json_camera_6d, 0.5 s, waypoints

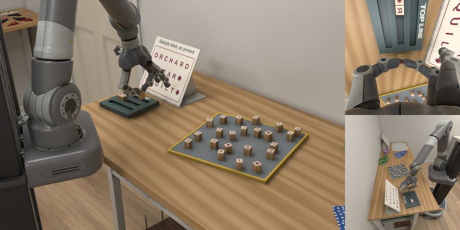R -111 -85 1709, 16 85 50, 75 -43 49, 12, tips 0 -20 158, 30 99 175, 0 15 161, -30 95 176. Base. Camera 748, -5 -90 -44
{"arm": {"position": [-0.111, -0.085, 1.709], "rotation": [-0.636, -0.300, 0.711, 0.754, -0.434, 0.493], "gripper": 0.012, "thumb": [0.000, -0.020, 0.158], "index": [0.030, 0.099, 0.175], "middle": [0.000, 0.015, 0.161], "ring": [-0.030, 0.095, 0.176]}, "base": [0.000, 0.000, 0.000]}

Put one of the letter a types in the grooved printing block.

{"arm": {"position": [-0.170, -0.101, 1.774], "rotation": [-0.702, -0.276, 0.656, 0.693, -0.476, 0.542], "gripper": 0.000, "thumb": [0.000, -0.014, 0.155], "index": [0.030, 0.099, 0.175], "middle": [0.000, 0.007, 0.157], "ring": [-0.030, 0.095, 0.176]}, "base": [0.000, 0.000, 0.000]}
